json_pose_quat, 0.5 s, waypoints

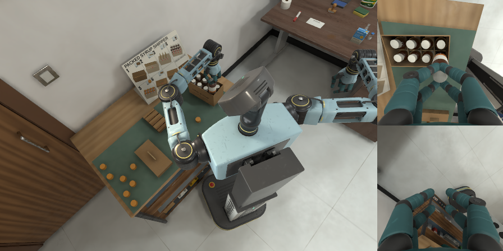R 189 -647 169, 0 0 -100, -95 32 0, 20, tips 19 -18 131, 19 18 131, -19 18 131, -19 -18 131. L 495 -60 226, 0 2 -100, -87 -49 -1, 0, tips 19 4 131, 19 -7 131, -19 -6 131, -19 6 131. Base. Camera -213 237 1148, 47 -7 -88, -36 -93 -12
{"right": {"position": [0.189, -0.647, 0.169], "rotation": [0.002, 0.585, -0.811, -0.001], "gripper": 0.020, "thumb": [0.019, -0.018, 0.131], "index": [0.019, 0.018, 0.131], "middle": [-0.019, 0.018, 0.131], "ring": [-0.019, -0.018, 0.131]}, "left": {"position": [0.495, -0.060, 0.226], "rotation": [0.009, -0.862, 0.507, 0.003], "gripper": 0.000, "thumb": [0.019, 0.004, 0.131], "index": [0.019, -0.007, 0.131], "middle": [-0.019, -0.006, 0.131], "ring": [-0.019, 0.006, 0.131]}, "base": [0.000, 0.000, 0.000]}

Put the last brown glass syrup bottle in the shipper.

{"right": {"rotation": [0.002, 0.585, -0.811, 0.000]}, "left": {"position": [0.494, -0.060, 0.173], "rotation": [0.007, -0.862, 0.506, 0.013], "thumb": [0.018, -0.006, 0.125], "index": [0.019, 0.011, 0.123], "middle": [-0.019, 0.010, 0.123], "ring": [-0.019, -0.011, 0.122]}}
